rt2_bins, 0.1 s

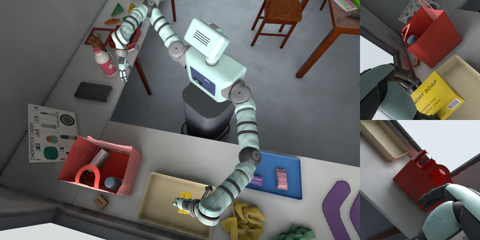R 375 -351 383, 0 0 -100, 84 54 0, 73, tips 13 -4 105, 18 82 106, 4 82 105. L 619 374 317, 0 0 -100, -63 78 0, 48, tips 13 -7 104, 18 -67 105, 3 -68 105. Base. Camera 580 395 1183, -24 -35 -91, -72 69 -7

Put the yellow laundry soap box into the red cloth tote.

0 128 128 128 128 128 128 25 128 128 128 128 128 128 128 128 128 128 128 128 128 128 128 151 128 128 128 128 128 128 128 128 128 144 117 115
